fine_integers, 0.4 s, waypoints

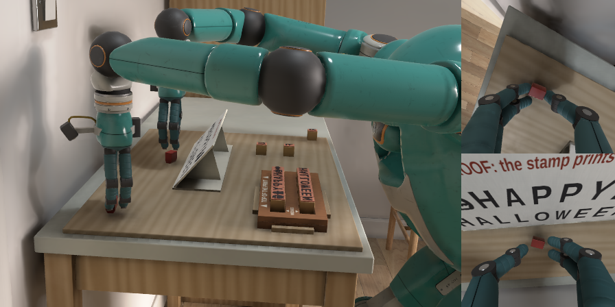R 571 -116 60, 0 0 -100, 18 98 0, 30, tips 0 -24 145, 12 23 147, -12 23 146. L 663 161 34, 1 1 -100, 26 -97 0, 18, tips 0 17 145, 12 -19 147, -12 -17 146. Base. Camera 559 1097 382, -9 -96 -28, -100 8 3
57090,-11631,6003,-2794,-31256,-72,3037,0,-2441,14529,1152,2290,14663,-1151,2323,14627,66290,16091,3400,-31094,-4089,-151,1808,0,1727,14498,1152,-1894,14665,-1151,-1687,14583,0,0,0

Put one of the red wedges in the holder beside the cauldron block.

57113,-11637,6021,-2793,-31256,-72,2983,0,-2400,14548,1152,2325,14672,-1151,2372,14641,66286,16088,4096,-31096,-4090,-150,308,0,1333,14394,1151,-1457,14501,-1152,-1534,14553,7,-26,4
